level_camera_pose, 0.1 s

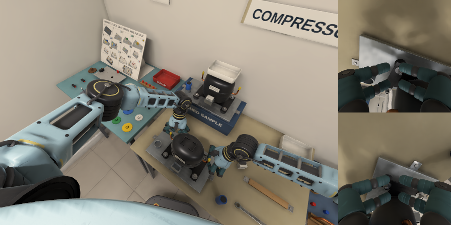R 190 647 189, -27 96 6, -21 0 -98, 15, tips 19 -15 109, 19 15 109, -19 15 109, -19 -15 109. L 32 648 326, -9 96 -26, 96 1 -28, 14, tips 19 15 109, 19 -15 109, -19 -15 109, -19 15 109. Base. Camera 1494, 0 81 59, 100 0 0
R548662297473596506479500402015t500500500i500500500m500500500r500500500 L508662332491596474596501472014t500500500i500500500m500500500r500500500 B500500500

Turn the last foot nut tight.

R543661285483598514434500425015r500501500 L498662331506597477596501527014m500500499
